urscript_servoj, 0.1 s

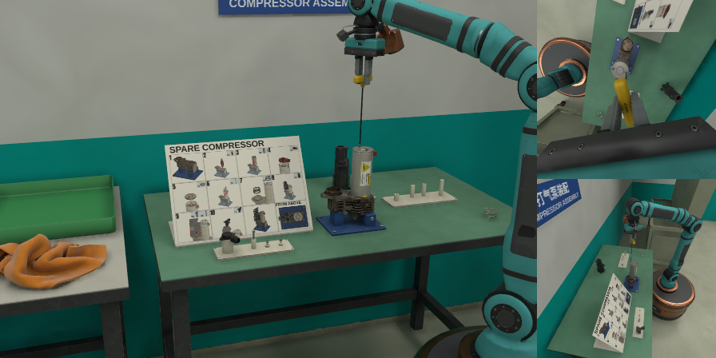R joints -21 -4 80 0 104 91, 550 185 1189, 0 -1 -100, 94 34 -1, 17. Camera -814 1163 1444, 85 -42 -32, -44 -90 0
servoj([-0.3648, -0.0739, 1.3971, -0.0051, 1.8223, 1.5904])
rq_move(215)

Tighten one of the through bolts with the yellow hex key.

servoj([-0.3655, -0.0781, 1.4016, -0.0056, 1.8105, 0.9018])
rq_move(254)
